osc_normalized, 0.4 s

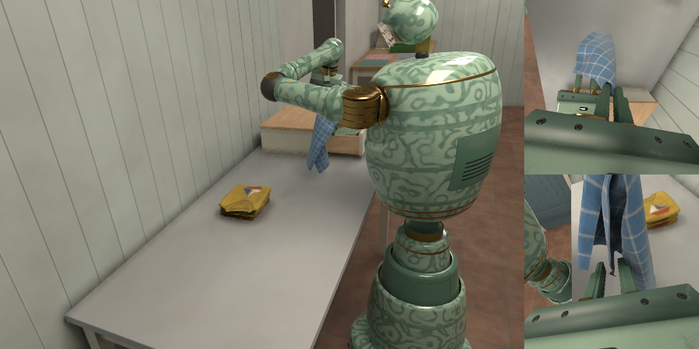R 451 49 1001, -43 70 -57, 85 52 0, 21. L 465 74 1127, 29 5 -96, 76 59 26, 8. Base. Camera -762 970 1558, 81 -40 -43, -48 -87 -9

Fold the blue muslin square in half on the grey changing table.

[0.000, 0.000, 0.000, 0.000, 0.000, 0.000, 0.61, 0.000, 0.000, 0.000, 0.000, 0.000, 0.000, 0.91, 0.000, 0.000, 0.000]
